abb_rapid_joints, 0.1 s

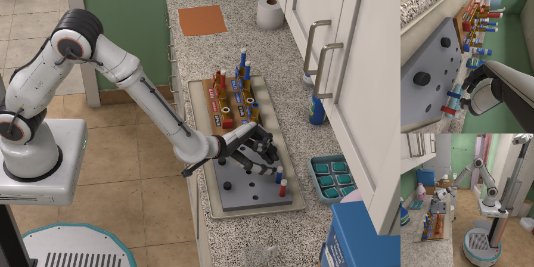R joints 9 30 116 -49 -48 -23, 749 21 96, 82 -15 -55, 18 98 0, 26, tips 21 42 176, 34 90 178, 9 90 178, -14 57 93, -30 56 84. Torso joints 580. Camera 586 -1113 1352, -2 71 -71, 100 3 0
MoveAbsJ [9.0,29.7,116.3,-48.6,-48.4,-22.6], vmax, fine, tool0;
g_MoveTo 26.2;
Set_thumb [21.0,42.4,176.1];
Set_index [33.7,90.3,177.8];
Set_middle [9.3,89.7,177.6];
Set_ring [-14.3,56.8,93.2];
Set_little [-30.0,55.8,84.3];
Set_torso [579.7];

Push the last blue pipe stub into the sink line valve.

MoveAbsJ [9.0,34.2,112.5,-47.8,-48.9,-23.4], vmax, fine, tool0;
g_MoveTo 26.6;
Set_thumb [21.0,41.7,175.9];
Set_index [33.7,90.1,178.1];
Set_middle [8.8,89.8,177.7];
Set_ring [-14.0,56.4,92.6];
Set_little [-30.2,55.8,83.8];
